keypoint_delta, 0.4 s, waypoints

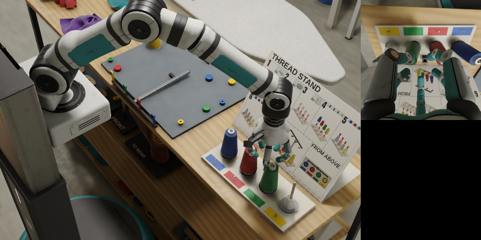R 257 1265 1016, 0 100 0, 25 0 97, 54, tips 0 -35 147, 33 -11 146, 21 29 147, -21 28 147, -33 -11 146. Base. Camera 2259, 0 74 67, 100 0 0

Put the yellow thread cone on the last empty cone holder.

R428476633499500499499500499t500500500i500500500m500500500r501500500l500500500 B500500500
